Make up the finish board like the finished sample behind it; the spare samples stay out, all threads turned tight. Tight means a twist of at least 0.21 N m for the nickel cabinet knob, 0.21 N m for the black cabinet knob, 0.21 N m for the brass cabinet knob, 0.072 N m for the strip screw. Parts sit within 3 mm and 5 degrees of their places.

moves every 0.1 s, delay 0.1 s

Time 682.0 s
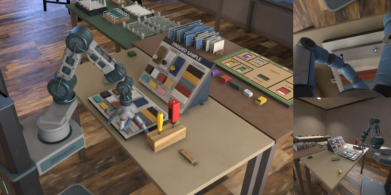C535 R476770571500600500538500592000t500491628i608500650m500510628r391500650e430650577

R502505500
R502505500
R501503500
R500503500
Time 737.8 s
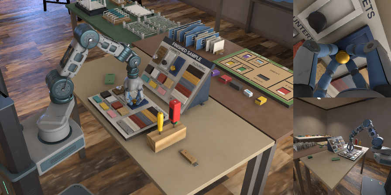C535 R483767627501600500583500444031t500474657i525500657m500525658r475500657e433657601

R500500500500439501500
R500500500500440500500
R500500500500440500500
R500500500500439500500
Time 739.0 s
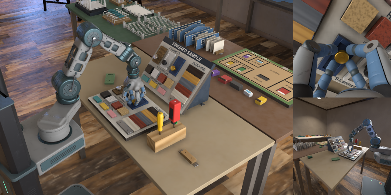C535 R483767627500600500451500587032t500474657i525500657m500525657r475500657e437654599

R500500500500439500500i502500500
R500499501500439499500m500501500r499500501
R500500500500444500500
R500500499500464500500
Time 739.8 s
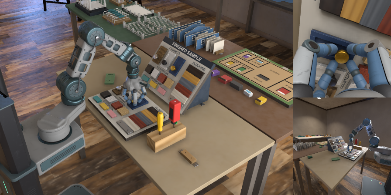C535 R483767627500600500401500484034t500473657i527500657m500527658r473500658e440652597

R500500500500507500500
R500500500500527500500t500505500i496500500m500495500r506500500
R500500500500548500500t500500499i495500500m500495500r501500500
R500500500500559500500t500504498i495500498m500496498r505500498e494504505
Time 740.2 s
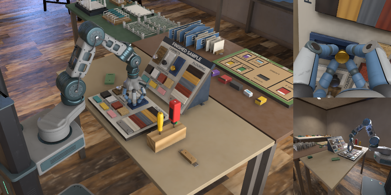C535 R483767627500600500400500501028t500476658i524500658m500523658r477500658e440652598

R500500500500561500500t500509497i488500495m500489495r513500494
R500500500500561500500t500514494i481500490m500482490r521500489
R500500500500560500500t500515493i479500489m500479489r524500487
R500500500500561500500r523500488
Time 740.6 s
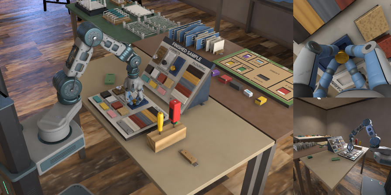C535 R483767627500600500437500578025t500478657i522500657m500521657r478500658e438654599

R499499500500561500500
R499499500500561500500
R499499500500560500500
R499499500501560500500
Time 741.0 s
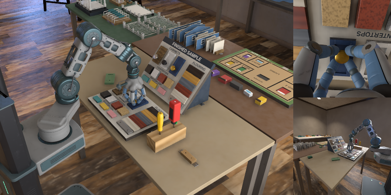C535 R484767627500600500522500598024t500478657i522500657m500521657r478500658e436655600

R499499500501561500500
R499499500500561500500e495504502
R499499500500560500500
R499499500500560500500
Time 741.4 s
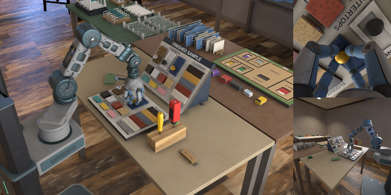C535 R484767627500600500590500544024t500478657i522500657m500521657r479500658e435656601

R499499500501561500500
R499499500501561500500
R499499500500561500500
R499499500500561500500
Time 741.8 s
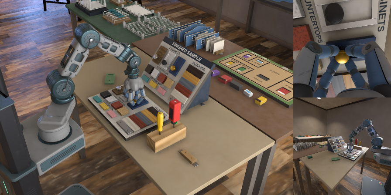C535 R484767627500600500591500457024t500478657i522500657m500521657r479500658e434657601

R499499500500560500500
R499499500500560500500
R499499500500561500500
R499499500500561500500e495504501
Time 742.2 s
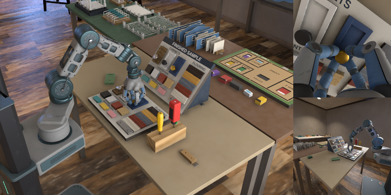C535 R484767627500600500524500403024t500478657i522500657m500521657r479500658e433658601

R499499500500561500500
R499499500500560500500
R500499500500556500500
R500499500500536500500
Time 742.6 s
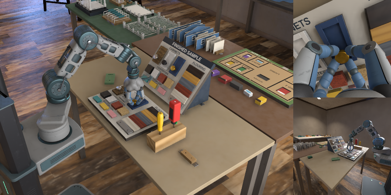C535 R483767627500600500439500421024t500478657i522500657m500521657r479500658e432659601

R499499500500514500500
Rt500511495i483500491m499483491r519500490
Rt500509496i486500493m499486493r516500492
Rt500507497i489500495m499488495r513500494
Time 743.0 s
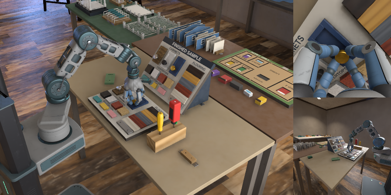C535 R483767627500600500417500445024t500478657i522500657m500521657r479500658e432659601

R500499500500498500500t500503499i496500498m500496498r505500498
R500499500500493500500t500499500i501500500m500501500r499500500
R500499500500473500500t500497500i503500500m500503500r497500500
R500499500500451500500t500497500i503500500m500503500r497500500
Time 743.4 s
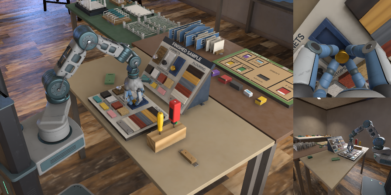C535 R483767627500600500422500437027t500476657i524500658m500523657r477500658e432659601

R500500500500441500500
R500500500500440500500r498500500
R500500500500439500500i501500500m500502500r498500500e500500500
R501500500500439500500t500499500
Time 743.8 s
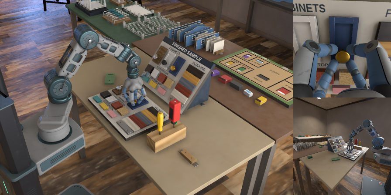C535 R483767627500600500496500400032t500474657i526500658m500525657r475500658e433658601

R500500500500439500500
R501500499500440500500
R500500500500440500500
R500500500500439500500
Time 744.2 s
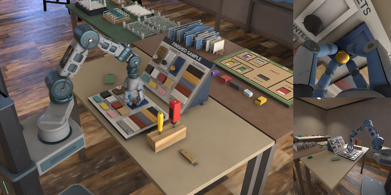C535 R483767627500600500575500434034t500473657i526500658m500526657r473500658e433657601

R500500500500439500500
R500500500500439501500
R500499500500440501500e501500500
R500500500500440500500
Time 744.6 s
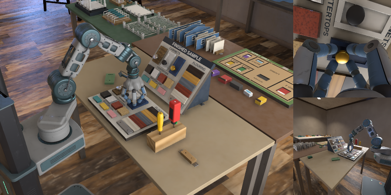C535 R483767627500600500598500519034t500473657i526500658m500526657r473500658e435656601

R499500500500439500500
R500500500500439500500
R501500500500440500500
R500500500500440500500
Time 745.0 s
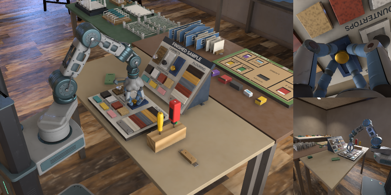C535 R483767627500600500547500588034t500473657i527500658m500527657r473500658e435655600

R500500500500439500500
R500500500500439500500
R500500500500439500500
R500500500500440500500
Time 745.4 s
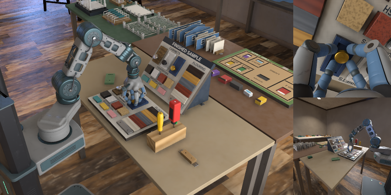C535 R483767627500600500461500592034t500473657i527500658m500527657r473500658e437654599

R500500500500440500500e501499499
R500499500500439500500
R500499500500439500500
R501500499500444500500
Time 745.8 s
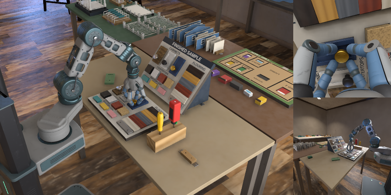C535 R483767627500600500404500527034t500473657i527500658m500527657r473500658e438653599

R500500499500465500500
R499500500500487500500
hold
R500500500500500500500
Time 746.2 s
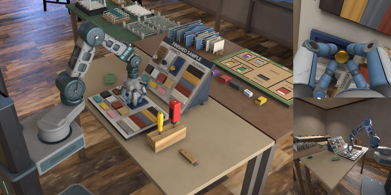C535 R483767627500600500401500484034t500473657i527500658m500527657r473500658e440653598

hold
Rt500505500i495500500m500495500r506500500
R500500500500502500500
R501501500500507500500t500505500i495500500m500495500r506500500
R500501500500527500500t500499500i499500500m500495500r502500499
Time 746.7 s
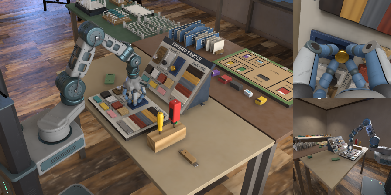C535 R483767627500600500401500486028t500476658i524500658m500523658r477500658e440653598

R500501500500548500500t500503498i495500498m500496498r506500497
R500501500500559500500t500509496i487500494m500488494r514500493
R500500500500561500500t500515493i479500489m500482490r521500489
R500500500500561500500t500515493i478500488m500480489r523500488
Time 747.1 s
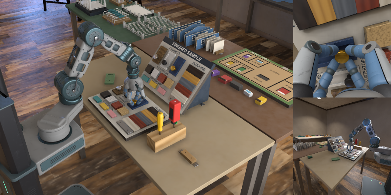C535 R483768627500600500415500553025t500477657i522500657m500521657r478500657e439653599

R500500500500561500500i479500489
R500499499500561500500r522500489e493504503
R499499499500560500500
R499499499500560500500
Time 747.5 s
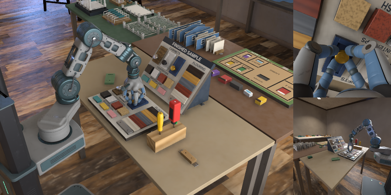C535 R484768627500600500488500599024t500478657i522500657m500521657r479500657e437654600

R499499499500561501500
R499499500500561501500
R499499500500561500500
R499499500500560500500
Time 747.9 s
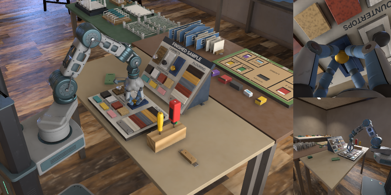C535 R484768627500600500570500571024t500478657i522500657m500521657r479500657e436656600

R499499500500560500500
R499499500500561500500
R499499500500561500500
R499499500501560500500
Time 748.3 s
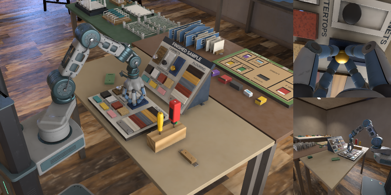C535 R484768627500600500599500489024t500478657i522500657m500521657r479500657e435656601

R499499500501560500500
R499499500500561500500e495504501
R499499501500561500500
R499499501500561500500
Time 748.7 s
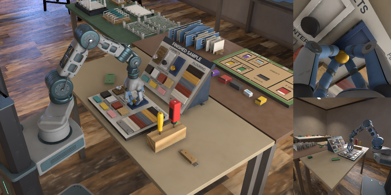C535 R484768627500600500554500416024t500478657i522500657m500521657r479500657e433657601

R499499501501560500500
R499499501500560500500
R499499501500561500500
R500499501500561500500
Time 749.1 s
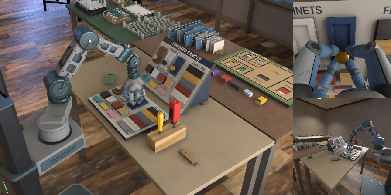C535 R483768627500600500468500405024t500478657i522500657m500521657r479500657e432658601

R500499500500556500500
R500499500500536500500
hold
hold
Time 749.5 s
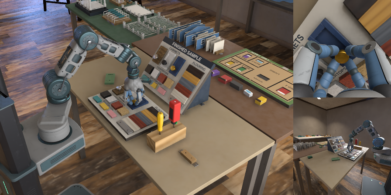C535 R483768627500600500417500444024t500478657i522500657m500521657r479500657e432659601

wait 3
R500498500
hold
hold
R500498500500499499500t500507497i489499495m500490495r511499495
R500498500500493499500t500499500i501500500m500499500r501500500
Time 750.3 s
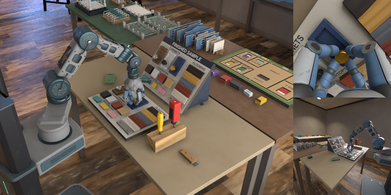C535 R483768627500600500417500444024t500478657i522500657m500521657r479500657e432659601

R500498500500474500500t500498500i502500500m500502500r498500500
R500499500500454500500t500497500i503500500m500503500r497500500e499500500
R500500500500445500500
R499500500500443500500t500499500
